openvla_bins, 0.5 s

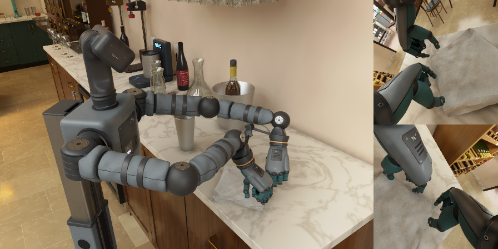R 221 235 1013, -10 84 53, 89 31 -33, 22, tips 15 21 124, 15 73 126, 6 44 74, -10 40 66, -21 39 59. L 293 203 1103, 11 81 58, 28 -59 76, 36, tips 15 -12 124, 15 -84 126, 7 -44 74, -10 -40 66, -22 -39 59. Camera 716, -6 -89 -45

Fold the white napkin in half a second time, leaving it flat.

137 130 135 140 122 135 58 128 128 128 128 128 128 128 128 128 128 128 128 128 128 128 120 111 130 90 122 140 95 128 128 128 128 131 128 128 128 128 128 128 128 128 128 128
